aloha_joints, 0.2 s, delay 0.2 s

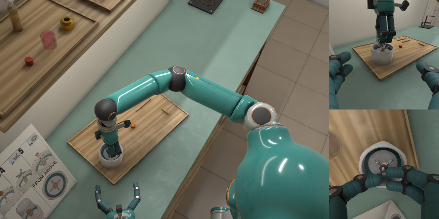R joints 108 55 -62 79 91 -98 -76, 598 -169 91, -3 4 -100, -56 82 5, 5, tips 0 -12 129, 12 11 130, -12 10 130. L joints 70 58 -43 106 -60 25 -143, 549 -7 116, 25 -96 -17, -97 -25 1, 108, tips 0 63 145, 12 -62 147, -12 -62 147. Torso joints 358. Base. Camera 460 494 1321, -3 -57 -82, -99 -7 9
[1.219, 1.013, -0.754, 1.855, -1.039, 0.435, -2.501, 0.86, 0.000, 0.063, 0.145, 0.012, -0.062, 0.147, -0.012, -0.062, 0.147, 1.880, 0.962, -1.075, 1.374, 1.589, -1.715, -1.334, 0.04, 0.000, -0.012, 0.129, 0.012, 0.011, 0.130, -0.012, 0.010, 0.130, 0.358, 0.000, 0.000, 0.000]

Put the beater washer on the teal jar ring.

[1.219, 1.012, -0.753, 1.855, -1.039, 0.436, -2.501, 0.86, 0.000, 0.063, 0.145, 0.012, -0.062, 0.146, -0.012, -0.062, 0.146, 1.872, 0.960, -1.076, 1.377, 1.580, -1.703, -1.333, 0.03, 0.000, -0.012, 0.128, 0.012, 0.010, 0.130, -0.012, 0.011, 0.130, 0.358, 0.000, 0.000, 0.000]
